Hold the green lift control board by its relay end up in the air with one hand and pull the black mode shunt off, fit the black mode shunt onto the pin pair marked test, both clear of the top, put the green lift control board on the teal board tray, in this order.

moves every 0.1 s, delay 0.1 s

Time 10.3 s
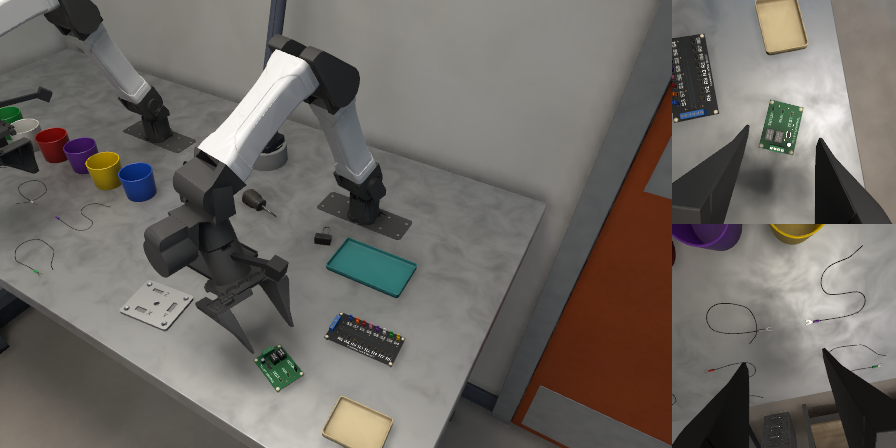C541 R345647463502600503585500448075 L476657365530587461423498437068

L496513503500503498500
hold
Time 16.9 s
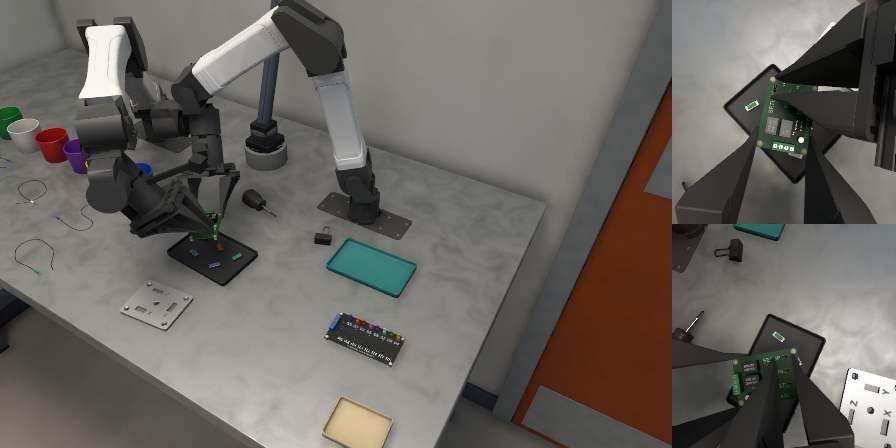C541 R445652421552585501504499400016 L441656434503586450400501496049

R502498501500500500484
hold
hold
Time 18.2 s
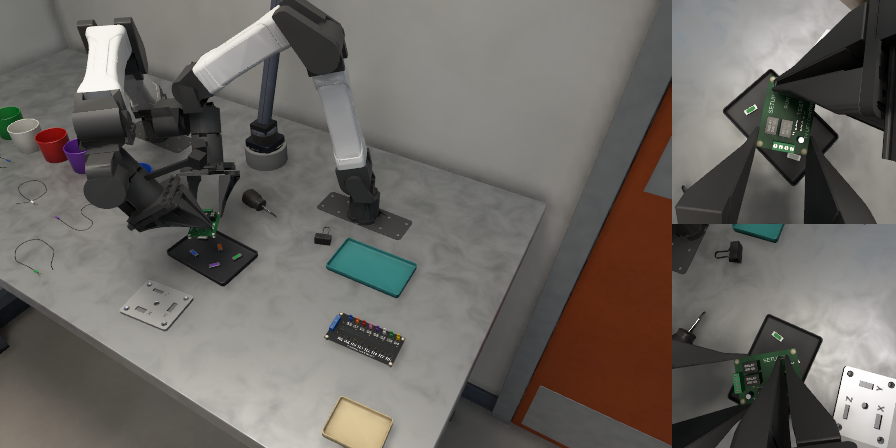C541 R444649420551586501503499400004 L441654433502585447400500497049

hold
hold
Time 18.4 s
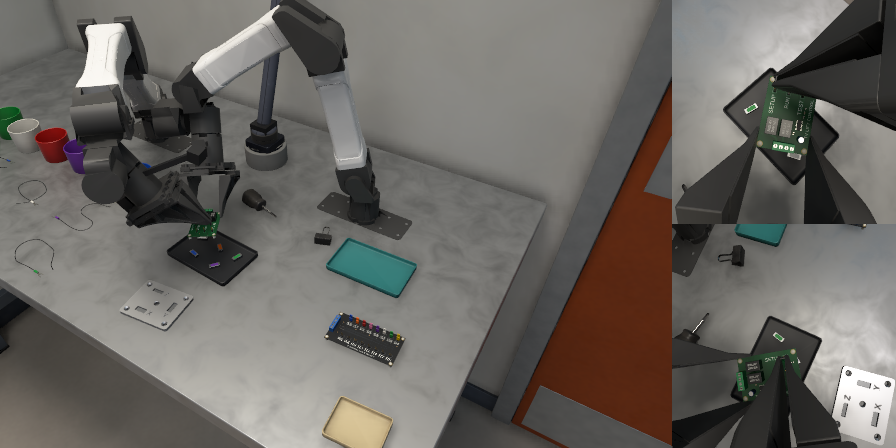C541 R444647420551586501504499400004 L441654433502585448400500497049

hold
R495492503
R488493503
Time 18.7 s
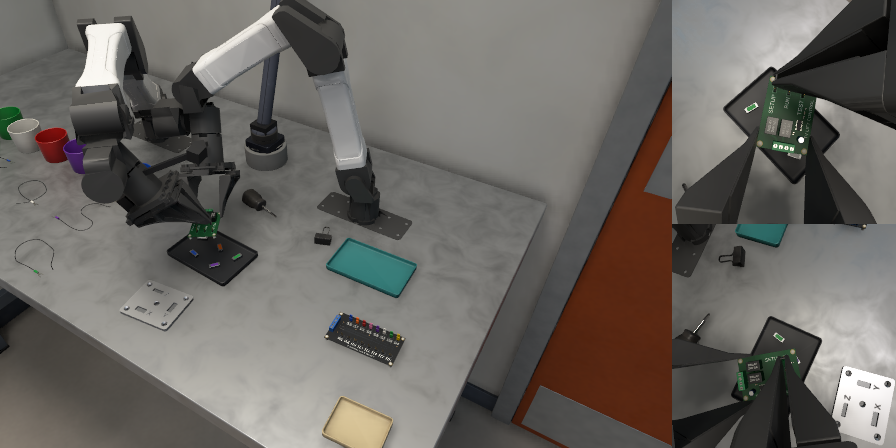C541 R444647420551586501504499400004 L441655434502586448400500497049

R485496502
R484500501
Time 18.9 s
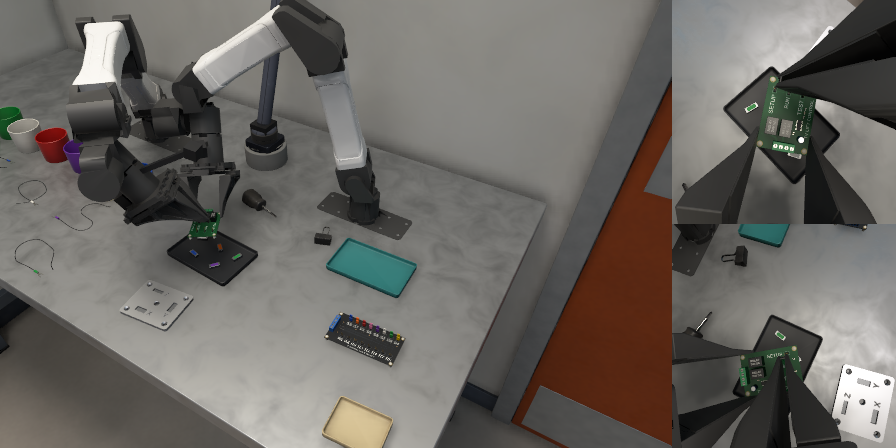C541 R442646421552585501504499400004 L441655434502586448400500497049

R488503501
R493503501
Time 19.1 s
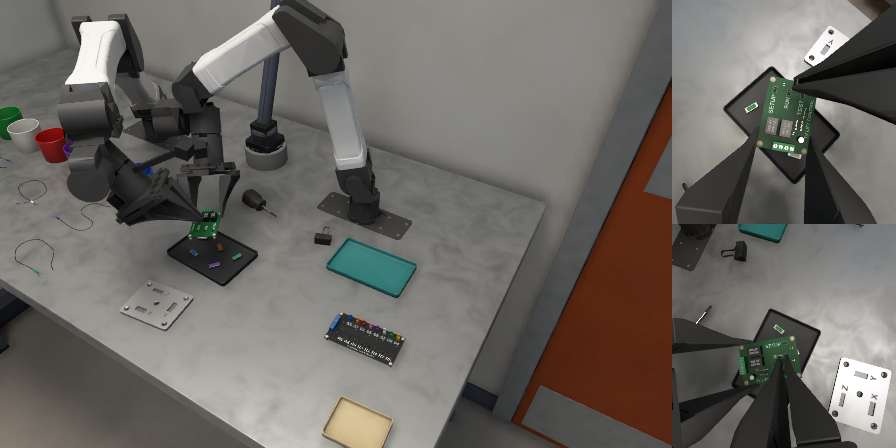C541 R439646421552585501504499400004 L441655434502586448400500497049

hold
R499498500
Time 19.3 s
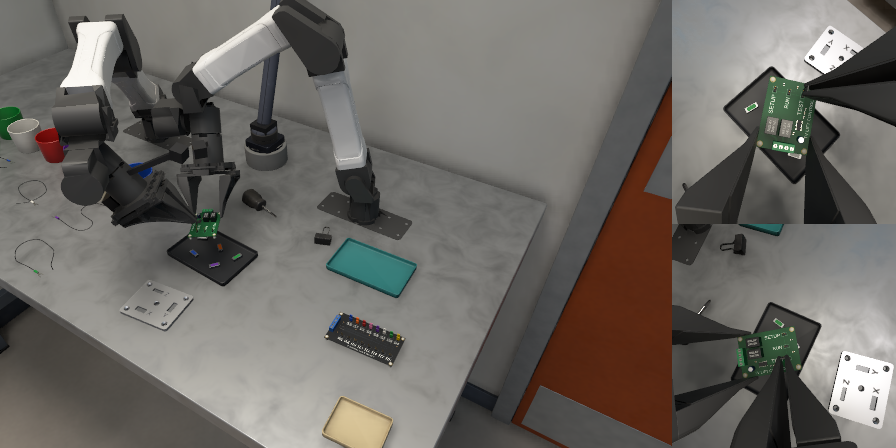C541 R437648421552585502504499400004 L441655434502586448400500497049

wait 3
R500498498
R499500497
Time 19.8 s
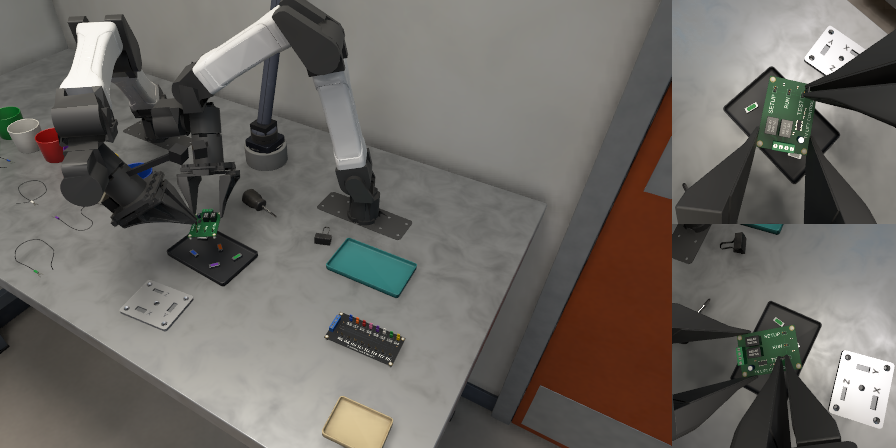C541 R437648421552585502504500400004 L441655434502586448400500497049

R499500497
R500502498
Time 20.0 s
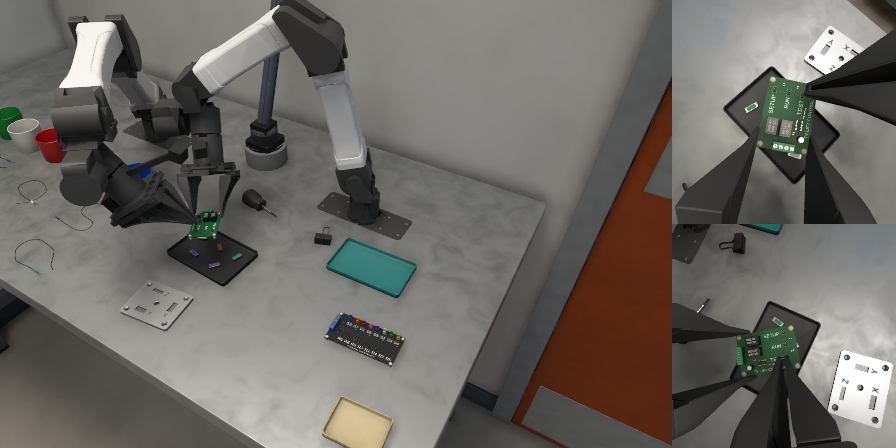C541 R437648420552585501504499400004 L441655434502586448400500497049

hold
hold
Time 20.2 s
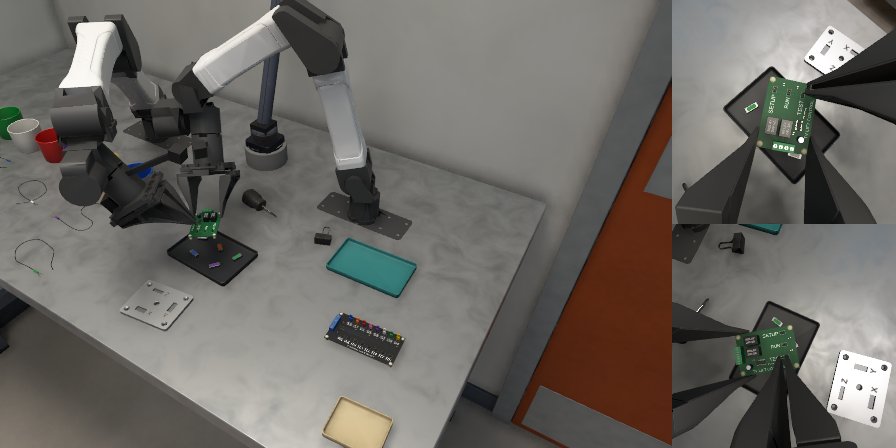C541 R437648420552585501504499400004 L441655434502586448400500497049

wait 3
R500503500
R500504500
